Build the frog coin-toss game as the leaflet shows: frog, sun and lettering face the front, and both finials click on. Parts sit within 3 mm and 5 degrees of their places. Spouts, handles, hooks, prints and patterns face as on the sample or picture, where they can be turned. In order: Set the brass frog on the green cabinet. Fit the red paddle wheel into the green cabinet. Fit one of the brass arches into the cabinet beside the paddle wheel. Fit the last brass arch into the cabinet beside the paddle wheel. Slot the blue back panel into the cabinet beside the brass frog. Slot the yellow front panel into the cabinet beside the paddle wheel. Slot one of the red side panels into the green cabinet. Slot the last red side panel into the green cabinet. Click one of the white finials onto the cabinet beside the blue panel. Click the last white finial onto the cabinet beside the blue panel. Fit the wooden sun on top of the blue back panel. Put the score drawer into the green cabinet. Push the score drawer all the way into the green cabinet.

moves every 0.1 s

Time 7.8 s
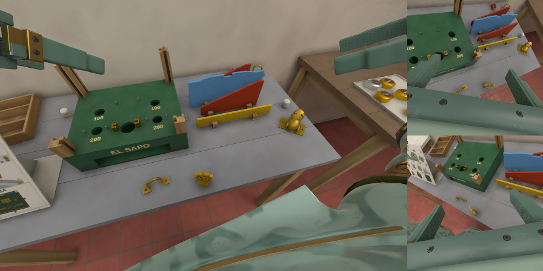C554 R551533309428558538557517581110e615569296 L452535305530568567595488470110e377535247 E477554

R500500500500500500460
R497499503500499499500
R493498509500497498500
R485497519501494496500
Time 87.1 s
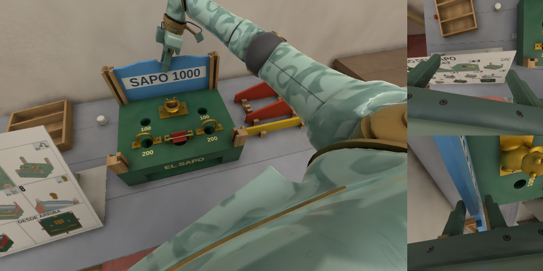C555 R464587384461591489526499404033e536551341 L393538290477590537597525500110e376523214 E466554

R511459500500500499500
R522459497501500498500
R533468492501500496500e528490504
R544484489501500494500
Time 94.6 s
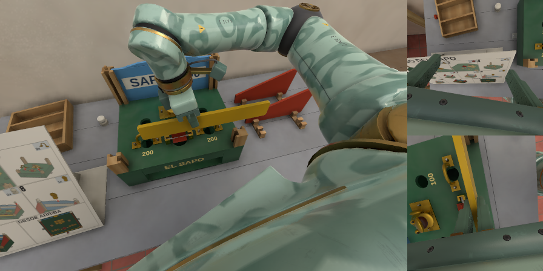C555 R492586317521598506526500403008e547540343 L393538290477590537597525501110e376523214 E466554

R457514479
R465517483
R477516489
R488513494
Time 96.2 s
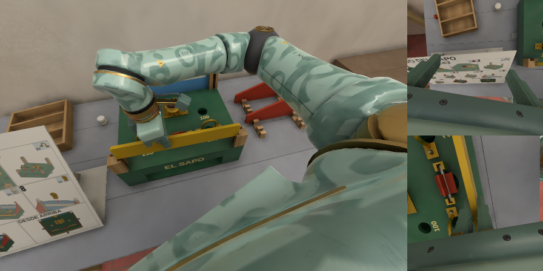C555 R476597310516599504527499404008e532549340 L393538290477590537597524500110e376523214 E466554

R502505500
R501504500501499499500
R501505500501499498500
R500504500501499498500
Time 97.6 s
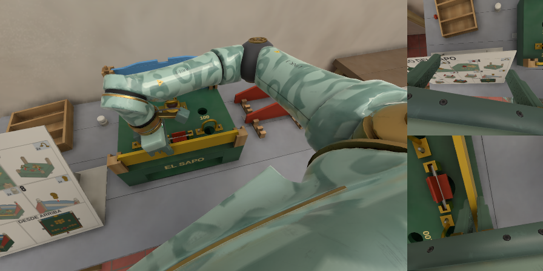C555 R477607309520598505527499404008e531554339 L393538290477590537597524500110e376523214 E466554

R501516500
R501510500
R501505500
R501502500
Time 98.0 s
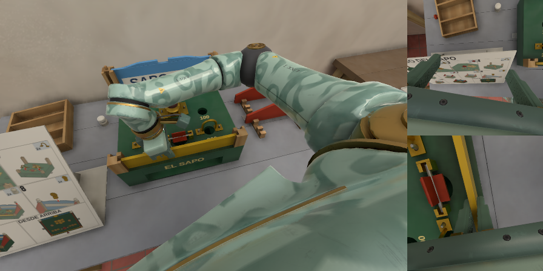C555 R476611309520598505527499404008e531557339 L393538290477590537597524500110e376523214 E466554

hold
hold
R501500500500500500500
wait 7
R501500500500500500517
hold
hold
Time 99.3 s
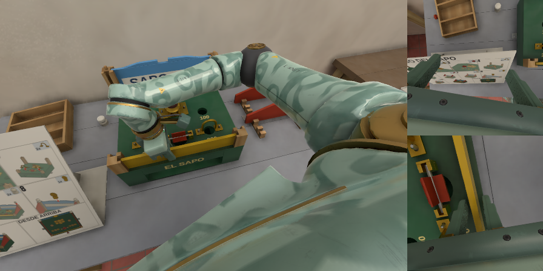C555 R477611309520598505527499404025e531557338 L393538290477590537597525500110e376523214 E466554

hold
hold
hold
R499493500500500500508
R499484501
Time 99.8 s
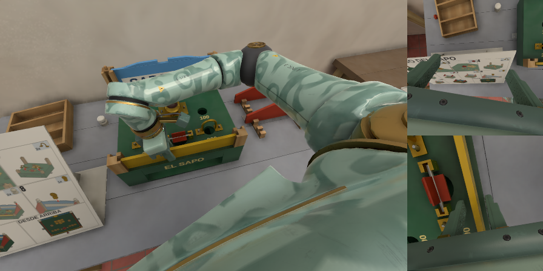C555 R476609310520598505527499404033e531556339 L393538290477590537597525500110e376523214 E466554

R503472505
R509464511
R521468521
R532478531500500498500
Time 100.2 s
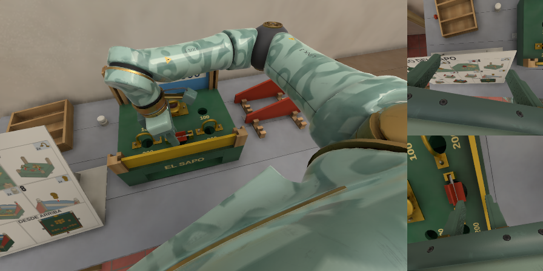C555 R482597316520598505527499404033e536547342 L393538290477590537597524501110e376523214 E466554

R538486537
R539491538501500497500
R539495538501500497500
R539498538501500497500
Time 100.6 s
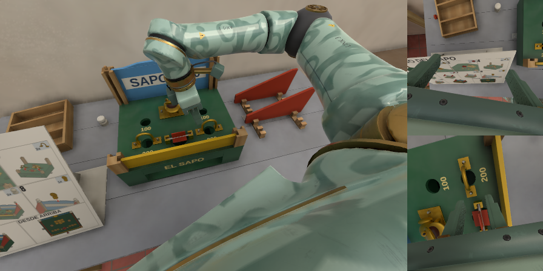C555 R498593333523597505527499404033e555541343 L393538290477590537597524500110e376523214 E466554

R540499538501500497500
R540500538501500497500
R540501538501500497500
R540503538502500497500
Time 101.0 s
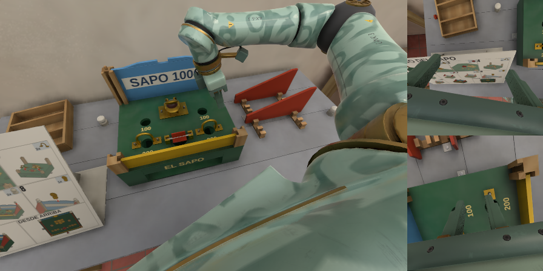C555 R515594349527596506527499404033e571537341 L393538290477590537597524500110e376523214 E466554

R539503538502500497500
R539504538501500497500
R539505538501500497500
R540506538502500497500
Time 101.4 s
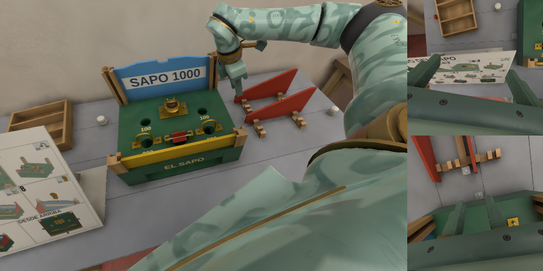C555 R531596365530595507527499404033e582537337 L393538290477590537597524500110e376523214 E466554

R540506538502500497500
R539507538502500497500
R539508538501500497500
R539509538501500497500
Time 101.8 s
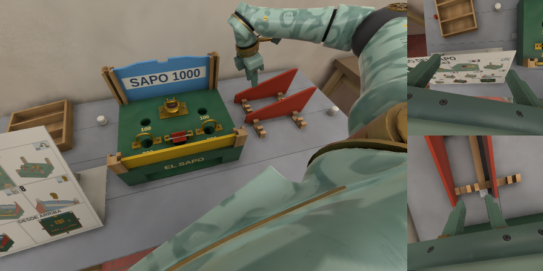C555 R548599381534594508526499404033e587537334 L393538290477590537597525500110e376523214 E466554

R539510537502500497500
R538511537502500497500
R538512537502500497500
R536513536
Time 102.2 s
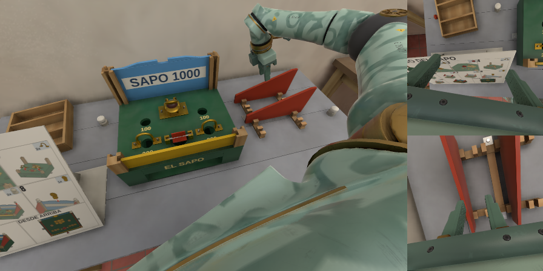C555 R564604397537592509526499403033e587540334 L393538290477590537597525500110e376523214 E466554

R533516532501499498500
R527517527
R517514518
R507511510
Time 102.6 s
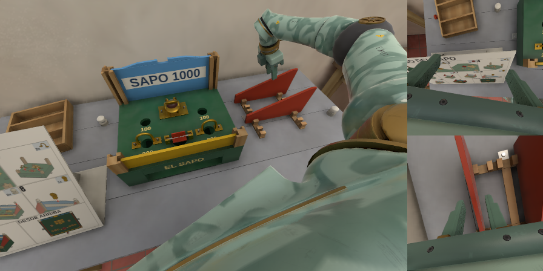C555 R574610407538592509526499404033e582543336 L393538290477590537597525500110e376523214 E466554

R502506504
hold
R500500499501500500500
hold
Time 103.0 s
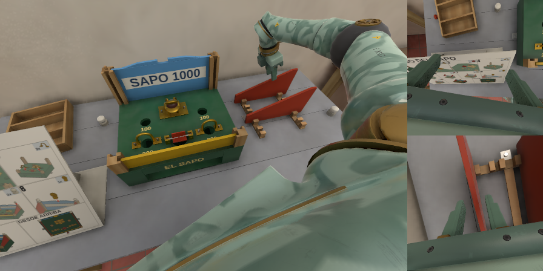C555 R574611407538592510527500404033e581544337 L393538290477590537597525500110e376523214 E466554

R500500500
hold
hold
R501505500
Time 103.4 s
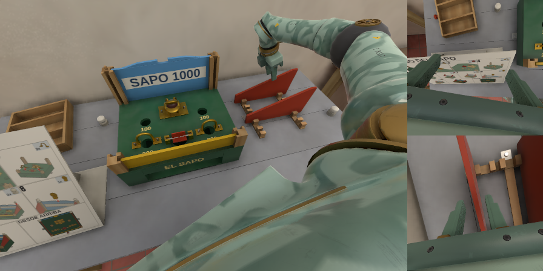C555 R574612407538592511527500404033e581544337 L393538290477590537597525500110e376523214 E466554

R502511500
R503517501
R504521501
R505520501501500499500
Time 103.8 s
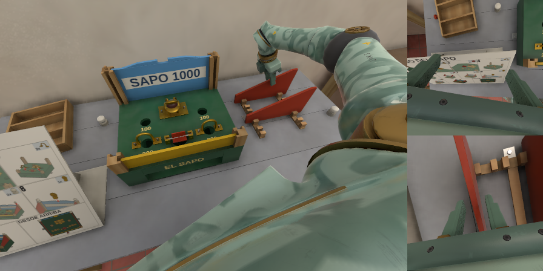C555 R576620408538592510526500404033e580548337 L393538290477590537597525500110e376523214 E466554

R504516500
R502511500500500500500
R501506500
R501503500
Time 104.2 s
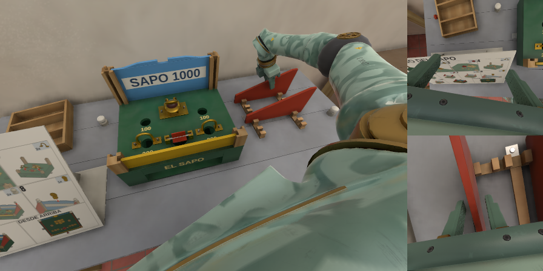C555 R576624408539592511526500404033e578551337 L393538290477590537597525500110e376523214 E466554

hold
hold
hold
R500499500500500500467
hold
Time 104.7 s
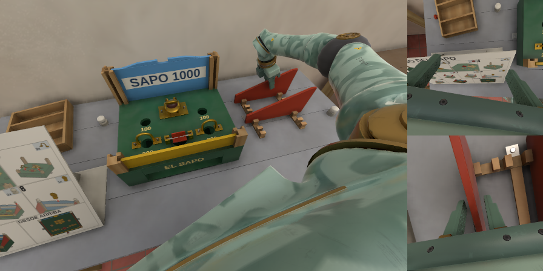C555 R577624408539592511526500404015e578551337 L393538290477590537597525500110e376523214 E466554

hold
hold
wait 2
R500492499
R500482499
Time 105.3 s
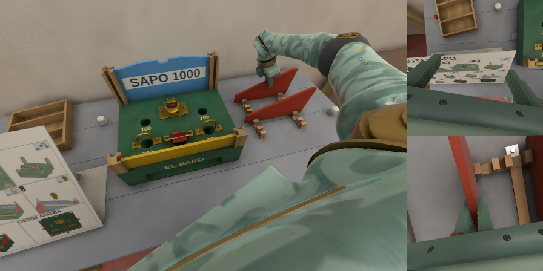C555 R576623408539592511526500404009e578550337 L393538290477590537597525500110e376523214 E466554

R500467499
R499455498500499500500
R495448497499496501500
R490446495498494502500
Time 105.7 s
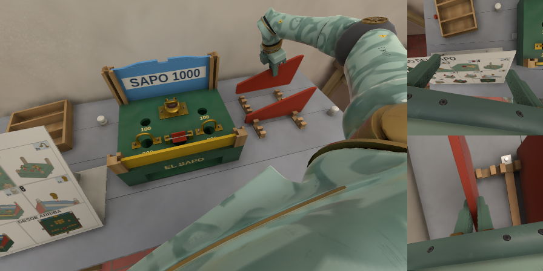C555 R575606408538592512529500404009e584542336 L393538290477590537597525500110e376523214 E466554

R485447493498491502500
R479449491498488502500
R473452489497487502500e504477497
R469455487497486502500
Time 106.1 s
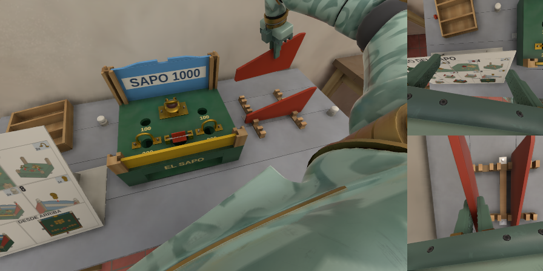C555 R569587405534593515542499409009e587533334 L393538290477590537597525500110e376523214 E466554

R464459485497485503500
R460463483498485503500
R457466481498485502500
R455470481499485502500
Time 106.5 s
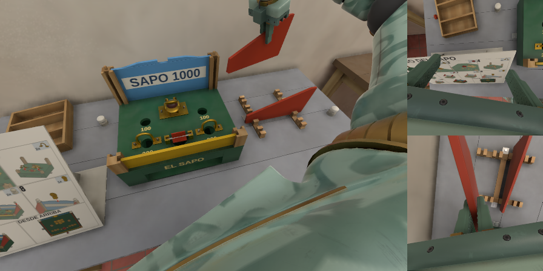C555 R551568397526595519562498422009e586526334 L393538290477590537597525500110e376523214 E466554

R453474480499485502500
R451477479499485502500
R450480478499486502500
R450482478499486502500
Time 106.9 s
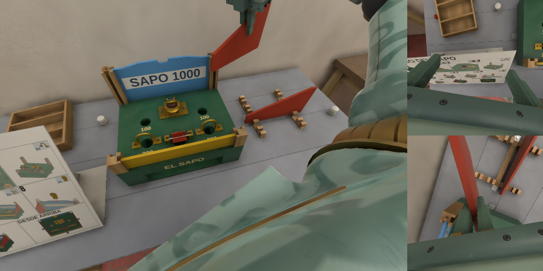C555 R531559388519595523578499437009e579520336 L393538290477590537597525501110e376523214 E466554

R449484478500485502500
R449487478500485501500
R449489478501485501500
R449491478501485501500
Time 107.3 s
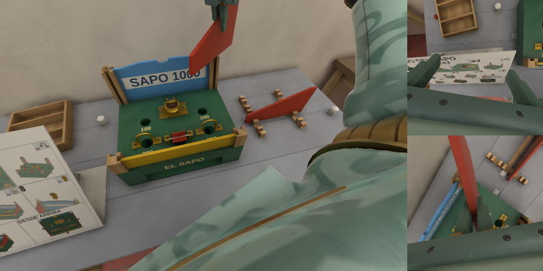C555 R510553379513596526590500456009e569516338 L393538290477590537597525501110e376523214 E466554

R449492477501485501500
R449494477501485501500
R448495477502485501500
R448497477502485501500
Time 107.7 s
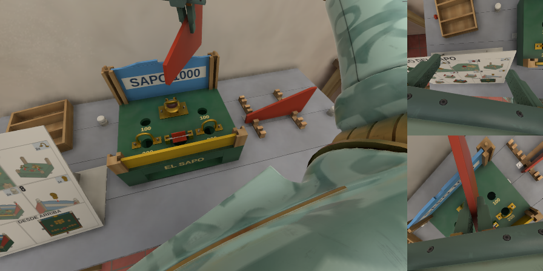C555 R488550369506595530597502476009e554513339 L393538290477590537597525501110e376523214 E466554

R448498477502486501500
R448500478502486501500
R448501477503485500500
R449502477503485500500
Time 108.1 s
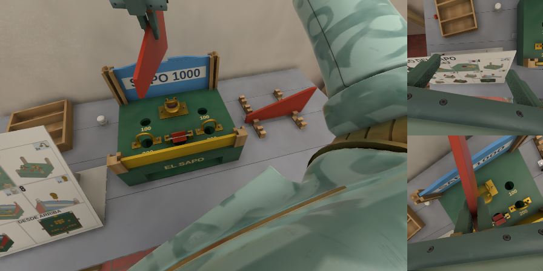C555 R466551359499594534600502498009e538512338 L393538290477590537597525501110e376523214 E466554

R449504477503485500500
R449506478504486500500
R449508478504487500500
R451510478503489500500
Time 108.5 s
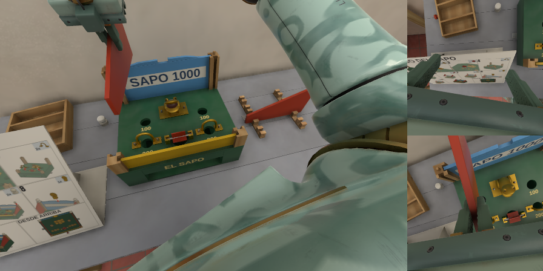C555 R444553350493592537598501518009e520513333 L393538290477590537597525501110e376523214 E466554

R456512480502492500500
R464514484502495500500
R477513490
R488510495501499501500
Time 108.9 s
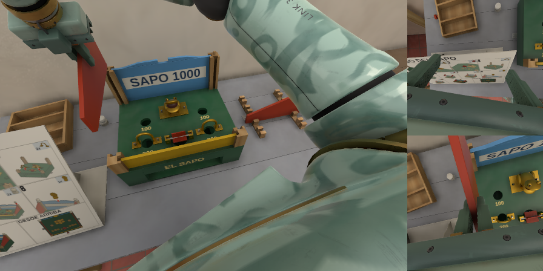C555 R429558343490592538597500526009e506517326 L393538290477590537597525501110e376523214 E466554

R496505499
R500501500
hold
hold
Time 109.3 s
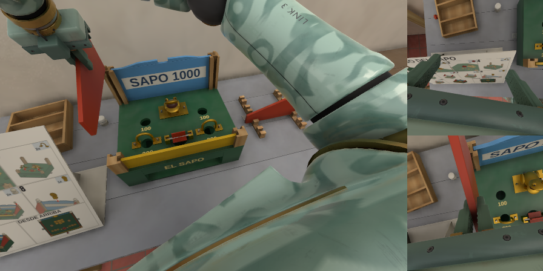C555 R427561342489592539596500527009e506518326 L393538290477590537597525500110e376523214 E466554

hold
R501501500
R502504499
R502505499500501500500
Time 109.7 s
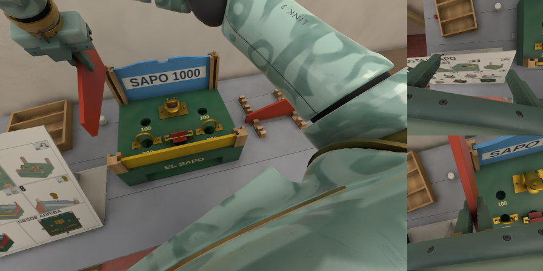C555 R428561342489591539596500527009e506518326 L393538290477590537597524500110e376523214 E466554

R502505499
R501505499
R500506499
R500505500
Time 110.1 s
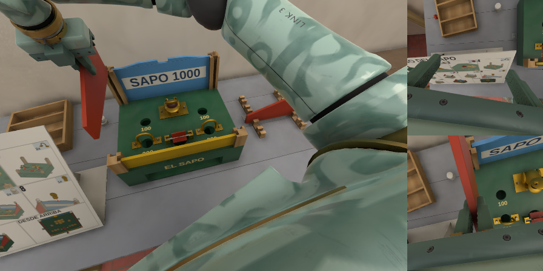C555 R428564342489592539597500526009e506520327 L393538290477590537597524500110e376523214 E466554

R500505501
R500504503
R500503503
R500502501
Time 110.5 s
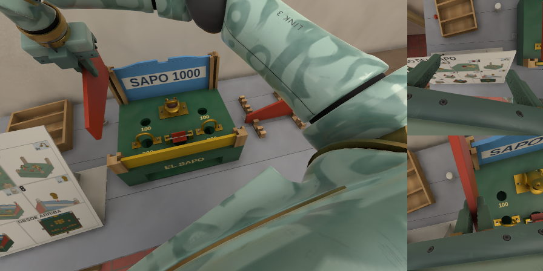C555 R428566343489592539597500526009e506521327 L393538290477590537597525500110e376523214 E466554

hold
hold
hold
R501505500
R501512500
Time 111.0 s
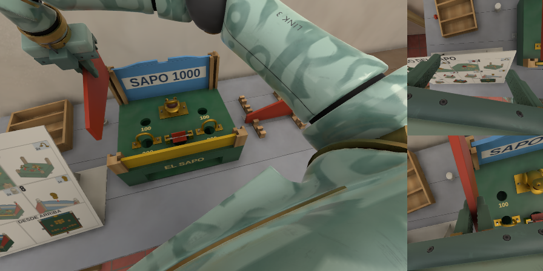C555 R428567343489592539597500526009e506522327 L393538290477590537597525500110e376523214 E466554

R501520500
R500524500
R500528500
R500528500
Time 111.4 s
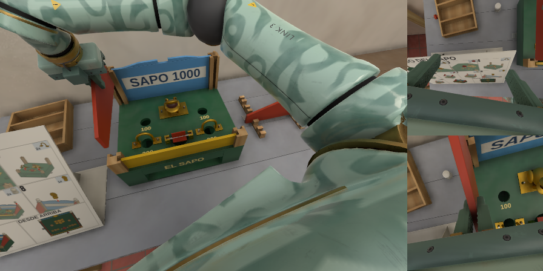C555 R427577343489592539597500526009e506528329 L393538290477590537597525500110e376523214 E466554

R501528501
R501528501e500521502
R500528500
R500528500
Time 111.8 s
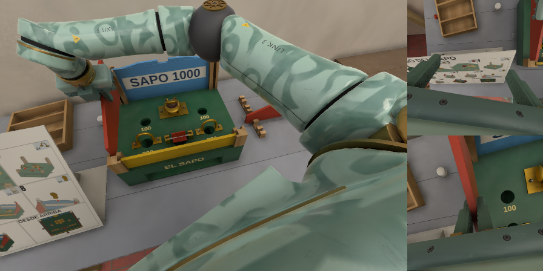C555 R427589343489591539597500526009e505536329 L393538290477590537597525501110e376523214 E466554

R501525500e500508500
R501521500
R500514500
R500508499
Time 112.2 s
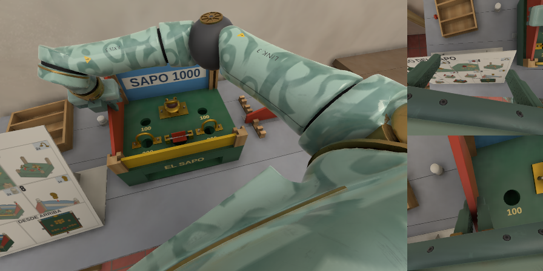C555 R428598343489592539597500526009e505540329 L393538290477590537597525501110e376523214 E466554

hold
hold
R500501500500500500517
hold
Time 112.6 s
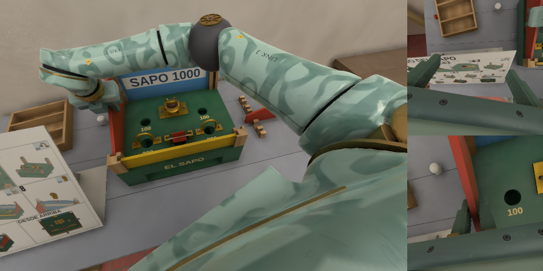C555 R427599343489592539597500526026e505540329 L393538290477590537597525500110e376523214 E466554

hold
hold
R501499499
hold
hold
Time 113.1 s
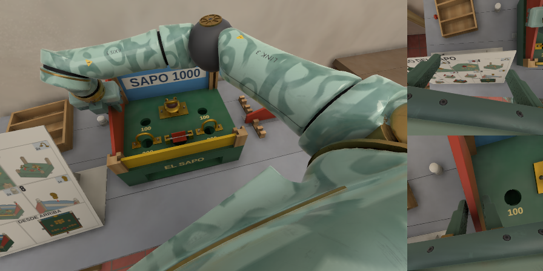C555 R427599343489592539597500526026e505540329 L393538290477590537597525500110e376523214 E466554

hold
hold
R501492498500500500508 L495499495
R502482497 L487500490499500501500
R505468495 L474500482498499503500
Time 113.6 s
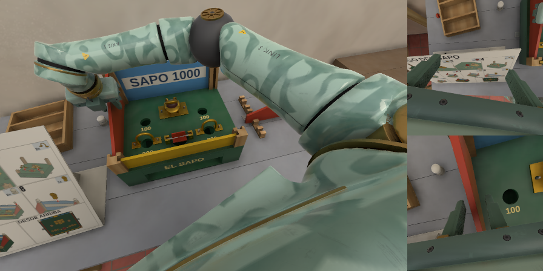C555 R428594342489591539597500526034e506538329 L390538288476590536597525500110e376524212 E466554

R511459494500501501500 L465500476497499504500
R529466500499504501500 L463499474497499504500
R546480507497508500500 L467499477497499504500
R556493511496513500500 L477500484
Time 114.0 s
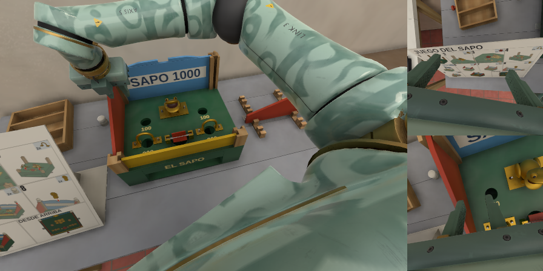C555 R442582343491592538598502518034e516529335 L375538278471590532595531500110e374526202 E466554

R558501512495516500500 L486500491499499501500
R558505512495518500500 L493499495
R558506512496518500500
R559508512496518500500
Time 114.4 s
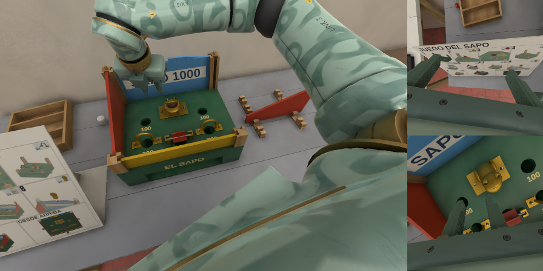C555 R466584348499594534600504493034e536529341 L372538276470590532595531501110e374527199 E466554

R559510512496519499500
R558511512497519499500
R558511512497519499500
R558512512497519499500
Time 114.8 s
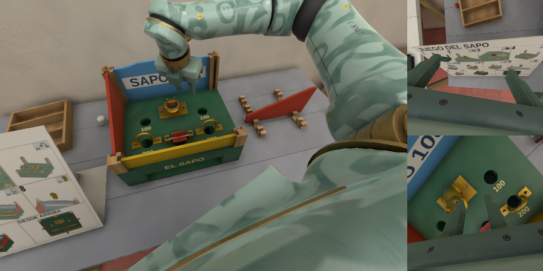C555 R490588354507596528594503467034e556532343 L372538276470590532595531501110e374527199 E466554

R558512512498519498500
R557512512499519498500
R556512512499519498500
R557513512499518498500
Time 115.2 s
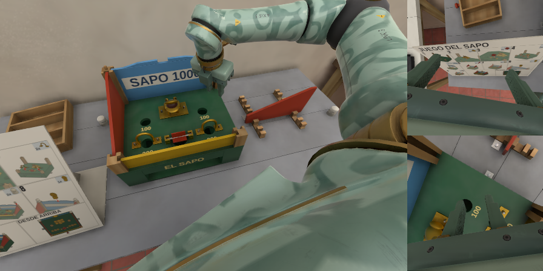C555 R510593359515596524583501445034e574535340 L372538276470590532595531501110e373527199 E466554

R557513512500518497500
R556513512501519497500
R556513512501518497500
R556513512501518497500
